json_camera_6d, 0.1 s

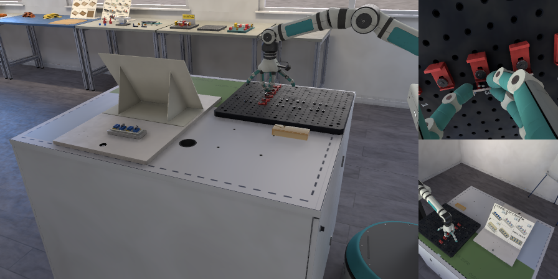R 287 -248 1772, 3 89 46, -100 0 6, 147, tips 0 -118 127, 9 -2 146, 5 8 147, -69 95 130, -24 -8 147. Base. Camera 624, -4 -89 -45
{"arm": {"position": [0.287, -0.248, 1.772], "rotation": [-0.053, 0.456, -0.888, -0.998, 0.004, 0.061], "gripper": 0.147, "thumb": [0.000, -0.118, 0.127], "index": [0.009, -0.002, 0.146], "middle": [0.005, 0.008, 0.147], "ring": [-0.069, 0.095, 0.130], "little": [-0.024, -0.008, 0.147]}, "base": [0.000, 0.000, 0.000]}

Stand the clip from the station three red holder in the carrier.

{"arm": {"position": [0.286, -0.257, 1.767], "rotation": [-0.053, 0.456, -0.888, -0.998, 0.005, 0.062], "gripper": 0.145, "thumb": [0.000, -0.118, 0.127], "index": [0.007, -0.001, 0.145], "middle": [0.003, 0.005, 0.146], "ring": [-0.069, 0.095, 0.129], "little": [-0.020, -0.007, 0.146]}, "base": [0.000, 0.000, 0.000]}
